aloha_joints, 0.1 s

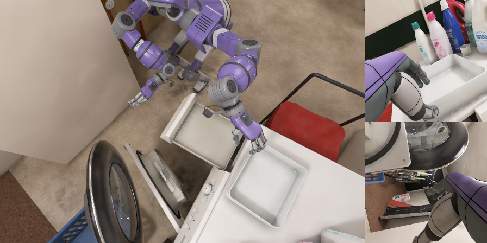R joints 153 -14 -118 97 -146 100 -101, 613 116 701, 66 -52 -55, 75 50 43, 96, tips 15 -12 123, 21 106 124, 4 106 125, -13 107 122. L joints 23 119 40 65 54 -91 76, 533 674 981, 19 36 -91, 4 -93 -35, 44, tips 15 -17 124, 21 -76 125, 4 -77 125, -12 -77 122. Torso joints 93. Camera 780 627 1691, -22 -23 -95, -67 74 -2
[0.404, 2.080, 0.703, 1.131, 0.935, -1.589, 1.328, 0.46, 0.015, -0.017, 0.124, 0.021, -0.076, 0.125, 0.004, -0.077, 0.125, -0.012, -0.077, 0.122, 2.665, -0.239, -2.055, 1.693, -2.547, 1.744, -1.757, 1.00, 0.015, -0.012, 0.123, 0.021, 0.106, 0.124, 0.004, 0.106, 0.125, -0.013, 0.107, 0.122, 0.093]

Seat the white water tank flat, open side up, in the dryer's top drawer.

[0.238, 2.158, 0.724, 0.897, 0.995, -1.436, 1.285, 0.40, 0.015, -0.021, 0.124, 0.021, -0.074, 0.125, 0.004, -0.076, 0.125, -0.012, -0.076, 0.122, 2.664, -0.239, -2.056, 1.692, -2.548, 1.743, -1.757, 1.00, 0.015, -0.012, 0.123, 0.021, 0.106, 0.124, 0.004, 0.106, 0.125, -0.013, 0.107, 0.122, 0.093]
